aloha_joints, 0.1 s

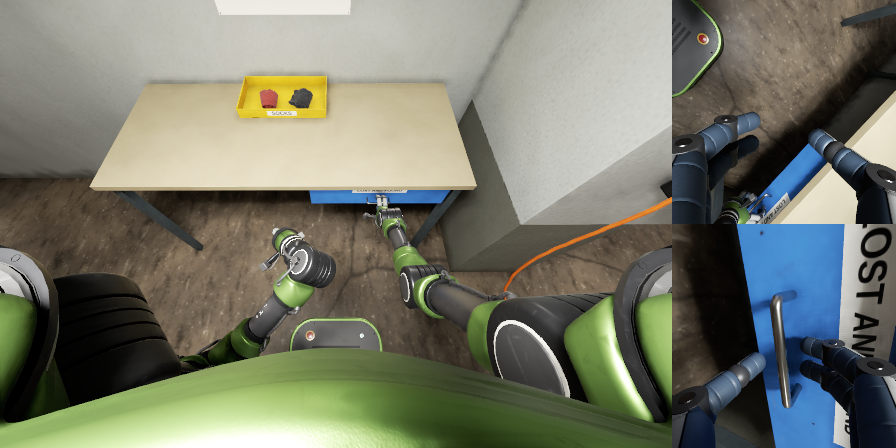R joints -3 17 46 -2 -40 4, 682 -196 701, 89 0 -45, 45 0 89, 30, tips 0 -25 145, 12 22 147, -12 21 147. L joints -47 -18 138 -62 -102 -117, 349 141 983, 26 22 -94, 72 60 34, 43, tips 0 31 145, 12 -29 147, -12 -30 147. Torso joints 659. Base. Head 0 63. Camera 95 0 1644, 45 0 -89, 0 -100 0
[-0.827, -0.320, 2.405, -1.089, -1.786, -2.045, 0.34, 0.000, 0.031, 0.145, 0.012, -0.029, 0.147, -0.012, -0.030, 0.147, -0.057, 0.299, 0.801, -0.035, -0.696, 0.077, 0.24, 0.000, -0.025, 0.145, 0.012, 0.022, 0.147, -0.012, 0.021, 0.147, 0.659, 0.000, 0.000, 0.000, 0.000, 1.100]

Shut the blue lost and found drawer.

[-0.826, -0.319, 2.404, -1.089, -1.785, -2.047, 0.34, 0.000, 0.031, 0.146, 0.012, -0.029, 0.147, -0.012, -0.030, 0.146, -0.059, 0.292, 0.811, -0.035, -0.700, 0.079, 0.27, 0.000, -0.027, 0.145, 0.012, 0.025, 0.147, -0.012, 0.025, 0.147, 0.659, 0.000, 0.000, 0.000, 0.001, 1.099]
